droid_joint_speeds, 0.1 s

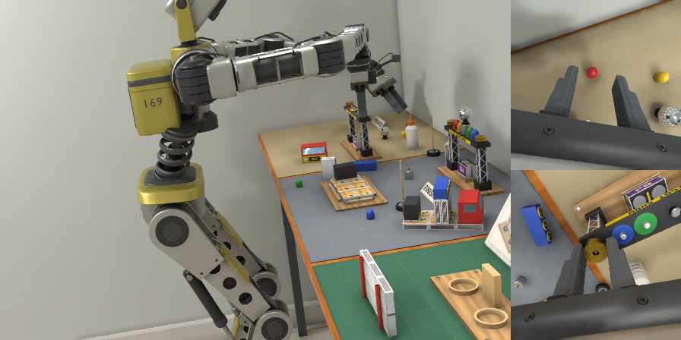R joints 92 -2 -89 65 -89 91 -98, 480 63 134, 0 0 -100, 27 96 0, 24. L joints 85 42 -101 51 -64 46 -35, 663 320 69, 48 -32 -82, -55 -83 0, 40. Torso joints 376. Base. Camera 73 -1685 542, 5 96 -29, 99 -9 -14

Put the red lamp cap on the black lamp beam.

[0.01, 0.00, -0.01, 0.00, 0.02, -0.01, 2.08, 0.86, 0.00, 0.00, 0.00, 0.00, 0.00, 0.00, 0.00, 0.64, 0.000, 0.000, 0.000, 0.00]
